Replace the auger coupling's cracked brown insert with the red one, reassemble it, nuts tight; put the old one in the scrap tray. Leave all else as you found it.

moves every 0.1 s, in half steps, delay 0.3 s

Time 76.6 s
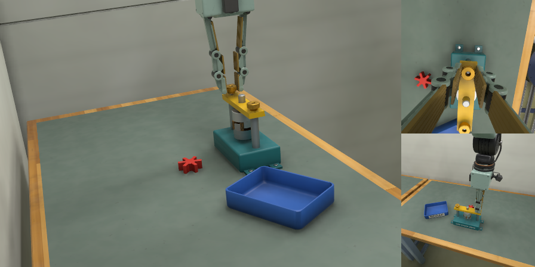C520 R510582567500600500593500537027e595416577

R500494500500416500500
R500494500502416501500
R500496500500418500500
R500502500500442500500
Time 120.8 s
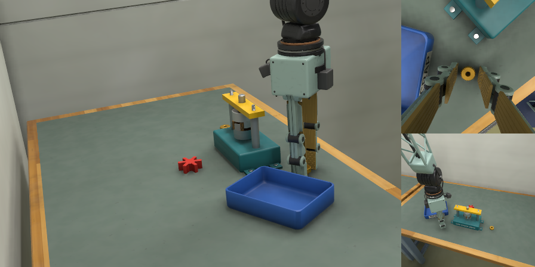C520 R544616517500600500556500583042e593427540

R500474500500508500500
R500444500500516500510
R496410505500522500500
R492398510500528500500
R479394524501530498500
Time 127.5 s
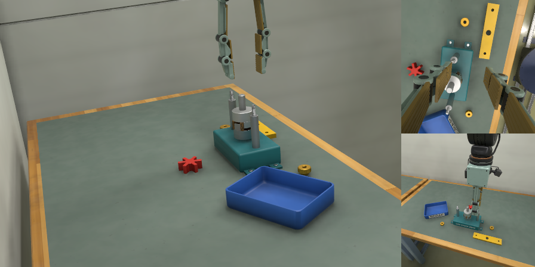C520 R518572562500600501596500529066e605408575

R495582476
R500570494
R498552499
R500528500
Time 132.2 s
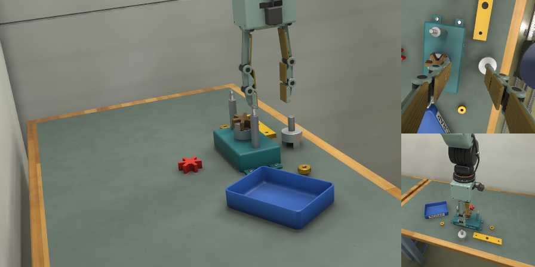C520 R527587554501600500596499529069e600413569

R484522496
hold
hold
hold
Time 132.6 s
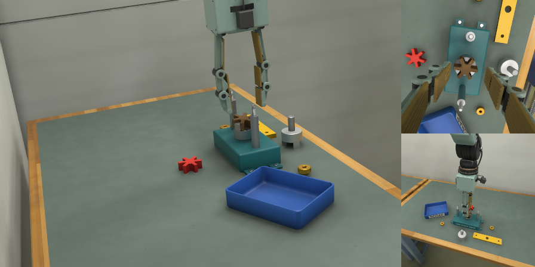C520 R516590551502600501596498529069e593419567

R500514500
R501528498
R501538498
R500534500
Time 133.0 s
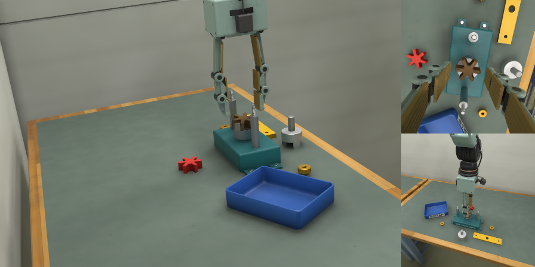C520 R515590550500600500596500529069e593419567

R500520500
hold
R500498500
R500500500499500502475
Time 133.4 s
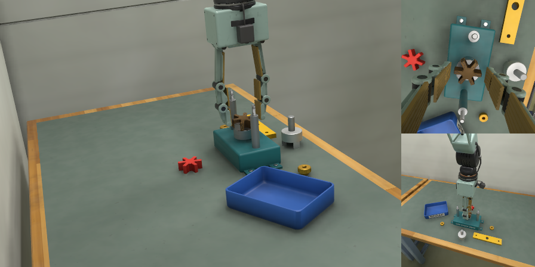C520 R516597550501600500596499529069e590422566

hold
R500500500
hold
hold
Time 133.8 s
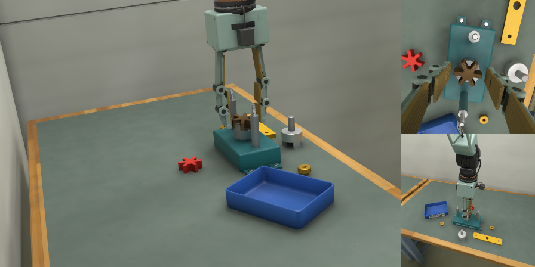C520 R516597550500600500596500529069e590422566

hold
hold
hold
R500510500
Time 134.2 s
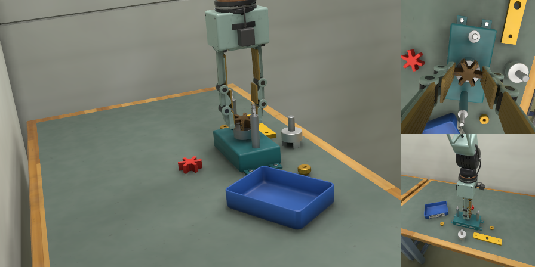C520 R515597550500600500596500529053e590422566

R500518500
R500520500
R500516500
R500500500
R500484500
R500468500
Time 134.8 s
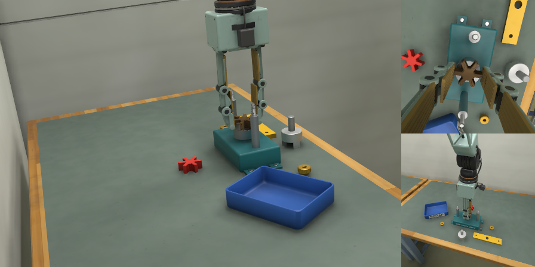C520 R515598550500600499596500529053e589423566

R500448500
R501424498500504500500
R502408490500512500500
R507416462501520498500
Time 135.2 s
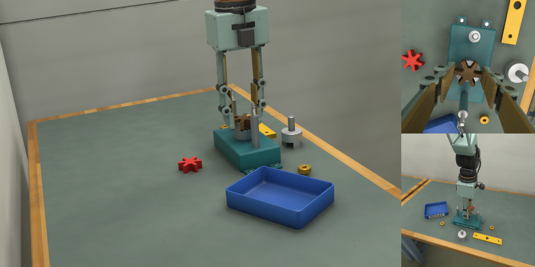C520 R516595550500600500596500529053e592420566

R511436431499526497500
R516466405502530496500
R517492390501532498500
R518516384498532499500
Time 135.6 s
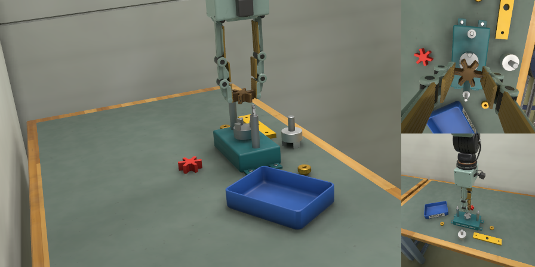C520 R516578546499600500598501520053e602412565

R517530386498530499500
R517538390496530500500
R517548392496532500500
R517552397496532500500
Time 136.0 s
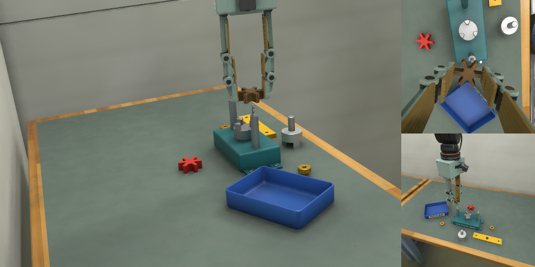C520 R520577524500600502600500497053e603415551

R516560398496530500500
R514568408497530501500
R513572421497526501500
R509568447496518500500
